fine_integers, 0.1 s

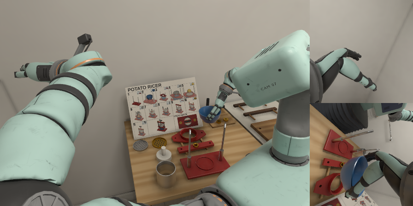R 472 -266 197, 41 23 -88, -50 86 -1, 81, tips 13 -18 99, 17 91 102, 3 92 104. L 487 363 576, 92 -13 -36, -21 -96 -20, 81, tips 13 10 103, 18 -89 104, 3 -89 105. Base. Camera -83 376 745, 75 -44 -50, -54 -84 -7
47248,-26625,19740,-6974,25675,1658,8060,1259,-1756,9912,1731,9078,10168,345,9203,10436,48681,36328,57575,-25159,4539,-17474,8060,1268,1027,10333,1783,-8899,10428,340,-8948,10526,0,0,0

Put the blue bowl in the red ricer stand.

46652,-23066,19787,-10283,24638,2604,8060,1036,-1301,10043,1831,8878,10268,445,8003,10636,48660,36356,57574,-25169,4546,-17480,8060,1267,1024,10334,1784,-8896,10429,340,-8944,10527,1,-1,1
